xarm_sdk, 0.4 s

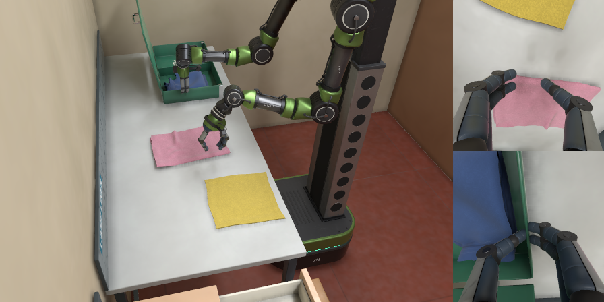R 567 -340 871, 0 0 -100, 1 100 0, 0, tips 0 -9 143, 12 6 144, -12 6 144. L 527 135 888, 6 1 -100, 99 15 6, 39, tips 0 29 146, 12 -28 147, -12 -28 147. Base. Camera 789 1395 1953, -19 -74 -65, -97 24 1
right.set_servo_cartesian([567.0, -339.7, 870.5, -179.9, 0.1, 179.4])
right.set_gripper_position(0)
right.move_thumb(0.0, -9.1, 142.7)
right.move_index(11.5, 6.2, 144.2)
right.move_middle(-11.5, 6.3, 144.0)
left.set_servo_cartesian([527.2, 135.0, 888.0, 176.6, 0.1, 98.5])
left.set_gripper_position(264)
left.move_thumb(0.0, 28.7, 145.7)
left.move_index(11.5, -27.5, 147.0)
left.move_middle(-11.5, -27.5, 146.8)
base.move(0.0, 0.0, 0.0)

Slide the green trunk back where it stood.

right.set_servo_cartesian([569.3, -311.8, 870.0, -180.1, 0.0, 179.6])
right.move_thumb(0.0, 10.8, 131.8)
right.move_index(11.5, -6.4, 138.1)
right.move_middle(-11.5, -5.5, 138.0)
left.set_servo_cartesian([527.3, 135.3, 887.8, 176.6, 0.2, 98.5])
left.set_gripper_position(265)
left.move_thumb(0.0, 28.8, 145.7)
left.move_index(11.5, -26.9, 146.9)
left.move_middle(-11.5, -27.7, 146.8)
base.move(0.0, -0.2, 0.0)
